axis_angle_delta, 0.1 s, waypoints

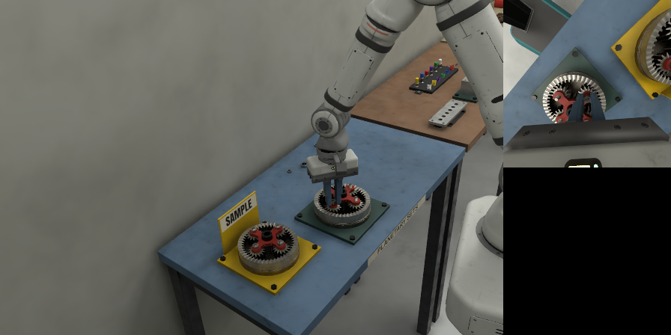R 465 -42 75, -1 0 -100, 80 59 -1, 12. Base. Camera 143 881 814, 42 -73 -54, -89 -44 -11

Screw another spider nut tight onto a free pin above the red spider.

position: 0.0 0.0 0.0; rotation: 0.00 0.00 -1.00 12.0; gripper: 0.7
base: 0.0 0.0 -0.1
